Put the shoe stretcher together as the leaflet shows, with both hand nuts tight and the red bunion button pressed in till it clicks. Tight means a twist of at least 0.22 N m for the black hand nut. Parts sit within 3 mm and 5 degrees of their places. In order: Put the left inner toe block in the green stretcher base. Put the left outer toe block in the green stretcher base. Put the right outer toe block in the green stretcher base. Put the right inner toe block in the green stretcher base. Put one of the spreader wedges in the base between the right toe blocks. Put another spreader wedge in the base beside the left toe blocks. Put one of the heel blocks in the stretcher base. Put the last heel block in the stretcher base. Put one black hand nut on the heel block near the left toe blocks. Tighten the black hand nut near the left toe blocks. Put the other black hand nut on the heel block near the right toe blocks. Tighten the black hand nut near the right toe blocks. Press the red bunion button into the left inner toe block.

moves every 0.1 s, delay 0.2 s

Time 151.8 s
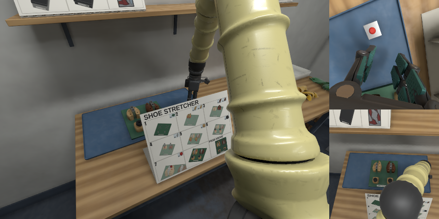C539 R543634434499600500483500401044e535487353 E469539

R517516509501497500500e514514512
R508512504501498500500
hold
hold
R499499499
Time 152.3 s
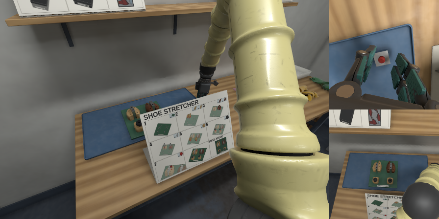C539 R558643441500600499491499400044e546496361 E469539

hold
R500504500500500500490
R499512501
R499516501
R500516500
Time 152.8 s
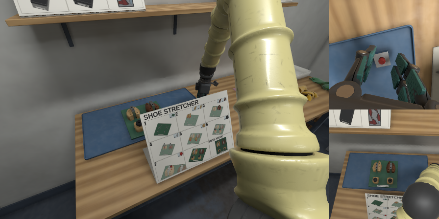C539 R558644441500600500491500400041e546496362 E469539

R500510499
R500504499
hold
R500499499
hold
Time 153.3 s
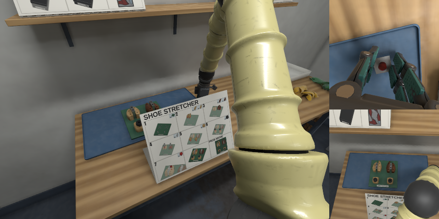C539 R558650442500600500491500400034e546500365 E469539

R500499499500500500466
hold
hold
hold
hold
hold
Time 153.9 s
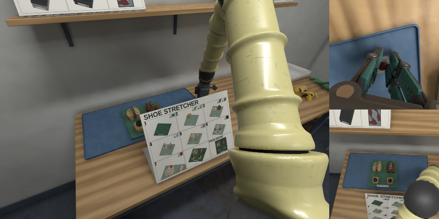C539 R558650441500600500491500400017e546500365 E469539

R499493500
R497481500
R486472498500498500500
R466470494500495500500
R451475493500493499500
R445481493500492499500e470487486
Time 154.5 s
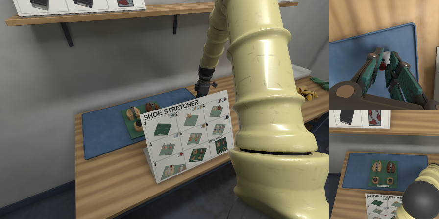C539 R555643441499600500493500400017e544496361 E469539

R443485493500491500500
R444487493500491501500
R443488493500491501500
R442490493500491500500
R441491492500491500500
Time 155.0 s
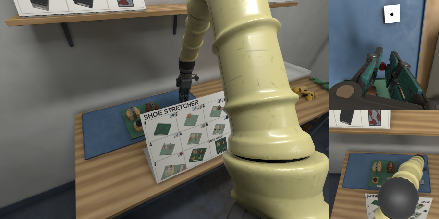C539 R526633438500600500508500400017e527489353 E469539

R441493492499491501500e475500492
R442494492499491501500e477501493
R443496493500491500500e475503493
R442498493500491500500
R442500492500491501500
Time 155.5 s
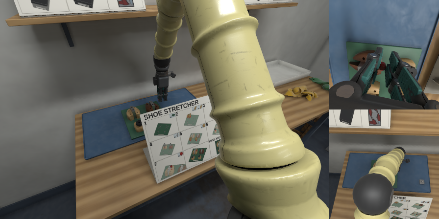C539 R494629434500600500526500403017e511488348 E469539

R447505494500492501500
R457514494500493501500
R471520496500495501500
R488522499
R498516500
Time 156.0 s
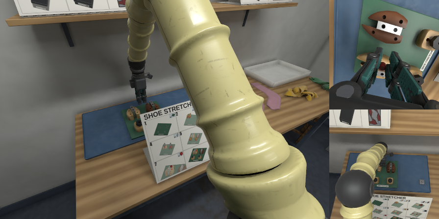C539 R464631430500600500541500409017e496493346 E469539

R501507500
hold
hold
hold
R500503500
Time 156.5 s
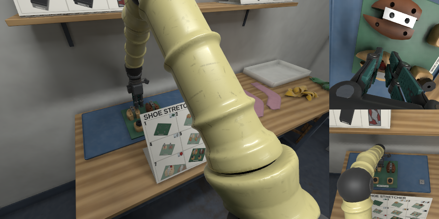C539 R461638430500600500542500409017e494497349 E469539

R500505500
R500505500
R500505500
R500505499
R500504500
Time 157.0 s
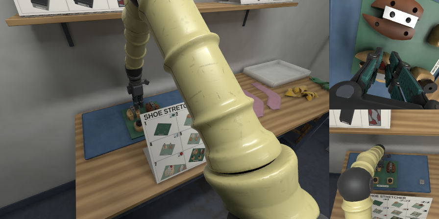C539 R461639430500600500542500409017e494498349 E469539

R500503500
hold
hold
R500504500
R500507500
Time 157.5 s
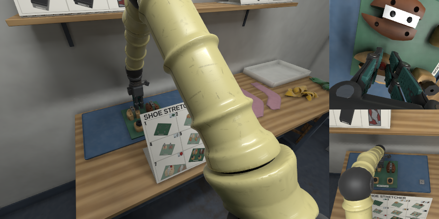C539 R461641430499600500542500409017e494499350 E469539

R500508500
R500508500
R500508500
R500508500
hold
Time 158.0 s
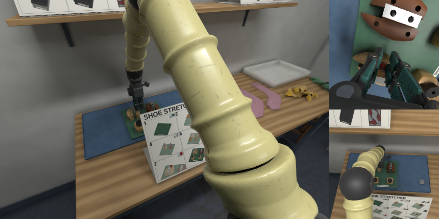C539 R461642430499600500542500409017e493499351 E469539

hold
R500502499
R500499499
R500498499
hold
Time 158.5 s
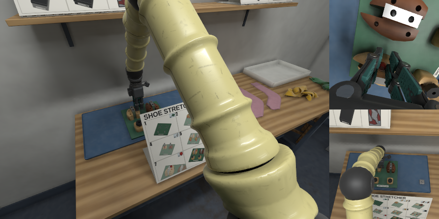C539 R461642430499600500542500409017e494499351 E469539

hold
hold
R500501500
R500502500
hold
R500500500
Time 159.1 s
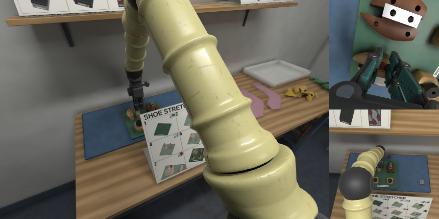C539 R461642430500600500542500409017e493499350 E469539

hold
hold
R500500500501500500540
R500500500501500500540
R499500499500500499540
R499500499500500499540
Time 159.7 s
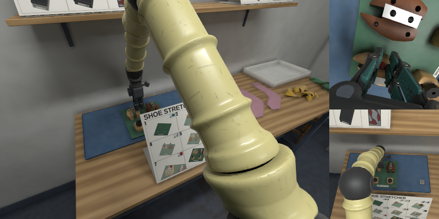C539 R462642430499600500542500409017e493499350 E469539

R500500500500500500540
R501499500500500500540
R500499500500500500528
hold
hold
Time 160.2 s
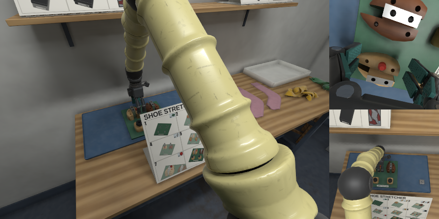C539 R462642430500600500542500409106e492499350 E469539

hold
R501493500
R500480499
R500465499
R500454499e512477484
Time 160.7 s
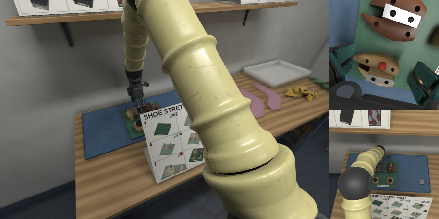C539 R462641430500600500542500409112e493499349 E469539

R500454500e512478484
R500463500
R499476500
R499490500
hold
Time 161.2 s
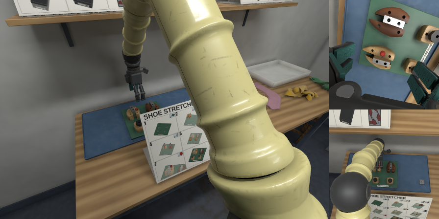C539 R461620430500600500542500409112e497488341 E469539

hold
hold
hold
hold
hold
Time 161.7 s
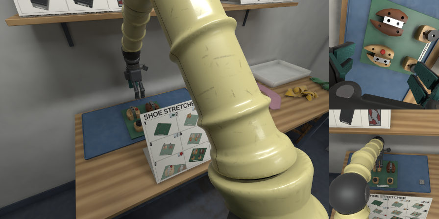C539 R461617430500600500542500409112e497487340 E469539

hold
hold
hold
hold
hold
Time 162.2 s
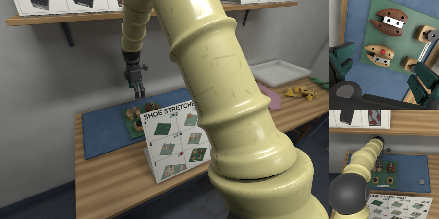C539 R461617430500600500542500409112e497487340 E469539

done
